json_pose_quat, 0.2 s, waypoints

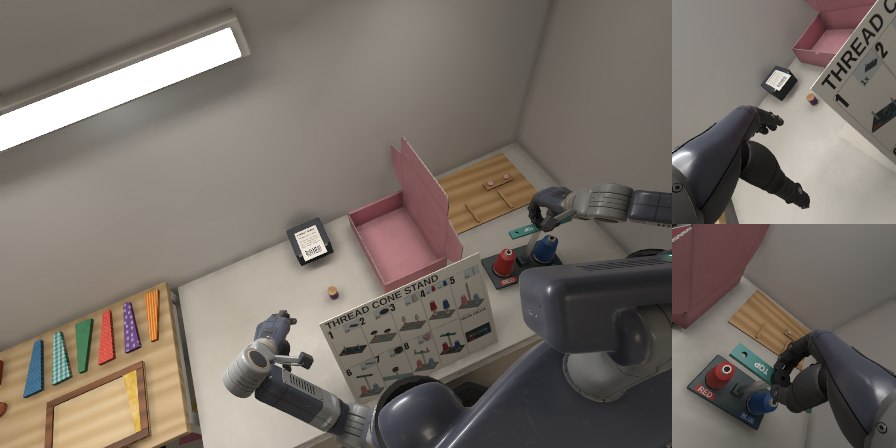R 374 -316 239, -1 -1 -100, 100 -8 -1, 19, tips 15 28 124, 24 60 125, 7 63 125, -10 42 57, -22 42 51. L 400 380 218, 0 0 -100, -90 43 0, 96, tips 15 12 123, 21 -106 124, 4 -106 125, -13 -107 122, -28 -104 102. Base. Camera 16 249 1151, 56 -10 -82, -41 -89 -18
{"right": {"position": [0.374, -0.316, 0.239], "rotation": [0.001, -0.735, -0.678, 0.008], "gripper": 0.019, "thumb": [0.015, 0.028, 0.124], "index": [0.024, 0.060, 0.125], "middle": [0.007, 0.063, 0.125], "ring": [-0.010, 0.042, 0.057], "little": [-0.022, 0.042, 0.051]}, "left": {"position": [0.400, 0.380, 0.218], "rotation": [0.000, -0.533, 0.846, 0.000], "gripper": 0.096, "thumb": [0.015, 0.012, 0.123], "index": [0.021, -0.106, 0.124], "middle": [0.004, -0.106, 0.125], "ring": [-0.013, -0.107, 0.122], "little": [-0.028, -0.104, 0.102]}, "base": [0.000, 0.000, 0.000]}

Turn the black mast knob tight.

{"right": {"position": [0.375, -0.318, 0.239], "rotation": [-0.001, -0.842, -0.540, 0.006], "gripper": 0.004, "thumb": [0.017, 0.045, 0.119], "index": [0.023, 0.054, 0.122], "middle": [0.006, 0.054, 0.122], "ring": [-0.011, 0.042, 0.056], "little": [-0.021, 0.041, 0.052]}}
